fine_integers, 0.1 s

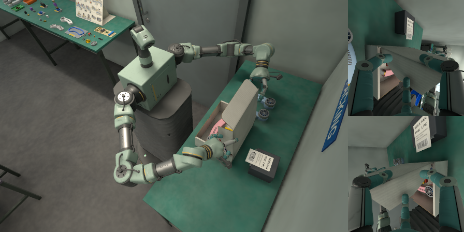R 566 -121 215, 26 79 -55, -56 -33 -76, 71, tips 0 -42 147, 36 21 147, -41 21 147. L 563 190 215, 27 -79 -55, 57 -33 76, 69, tips 0 42 147, 36 -21 147, -39 -21 147. Base. Camera 688 -555 1038, -41 42 -81, 81 58 -10
56649,-12093,21488,-19934,8039,716,7082,0,-4178,14658,3625,2127,14651,-4121,2137,14725,56340,18956,21520,19917,8098,-669,6906,0,4169,14683,3597,-2124,14685,-3905,-2055,14700,0,0,0

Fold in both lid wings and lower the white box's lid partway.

55343,-11426,20436,-21043,6524,1261,7398,0,-4186,14655,3630,2140,14644,-4454,2237,14723,55065,18354,20577,20963,6612,-1087,7245,0,4177,14681,3602,-2137,14678,-4364,-2121,14747,-8,8,-2
